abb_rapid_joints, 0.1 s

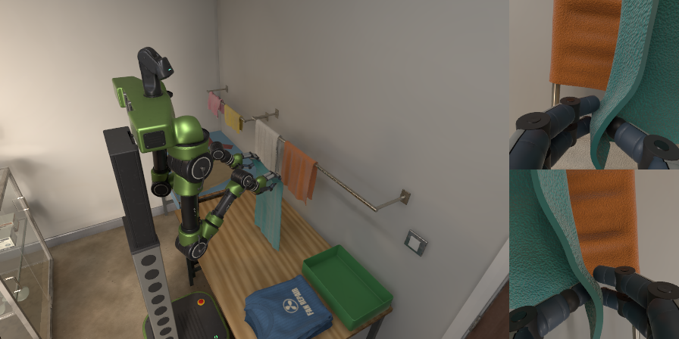R joints -20 -11 139 -7 -84 9, 536 -98 517, 98 16 -10, 10 0 99, 0, tips 0 -6 141, 12 8 144, -12 8 144. L joints -18 -12 140 -6 -84 8, 535 108 516, 98 -15 -10, -10 -1 -100, 0, tips 0 7 146, 12 -3 146, -12 -5 148. Torso joints 841. Base. Camera -160 -1107 1349, 41 73 -54, 88 -48 3
T_ROB_R: MoveAbsJ [-19.6,-11.2,139.3,-6.5,-84.2,8.8], vmax, fine, tool0;
T_ROB_R: g_MoveTo 0.0;
T_ROB_R: Set_thumb [0.0,-6.1,140.8];
T_ROB_R: Set_index [11.5,7.8,144.3];
T_ROB_R: Set_middle [-11.5,8.4,144.1];
T_ROB_L: MoveAbsJ [-18.2,-11.9,139.8,-5.9,-83.6,8.3], vmax, fine, tool0;
T_ROB_L: g_MoveTo 0.0;
T_ROB_L: Set_thumb [0.0,6.6,145.6];
T_ROB_L: Set_index [11.5,-3.4,146.3];
T_ROB_L: Set_middle [-11.5,-5.5,147.8];
Set_torso [841.1];
Set_base [0.0,0.0,0.0];

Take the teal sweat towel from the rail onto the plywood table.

T_ROB_R: MoveAbsJ [-20.9,-15.0,139.6,-6.1,-86.4,10.6], vmax, fine, tool0;
T_ROB_R: Set_thumb [0.0,17.0,126.7];
T_ROB_R: Set_index [11.5,-11.7,133.9];
T_ROB_R: Set_middle [-11.5,-11.7,133.8];
T_ROB_L: MoveAbsJ [-19.5,-15.8,140.1,-5.5,-86.0,10.3], vmax, fine, tool0;
T_ROB_L: g_MoveTo 0.2;
T_ROB_L: Set_thumb [0.0,-28.2,120.8];
T_ROB_L: Set_index [11.5,22.2,129.9];
T_ROB_L: Set_middle [-11.5,24.2,129.2];
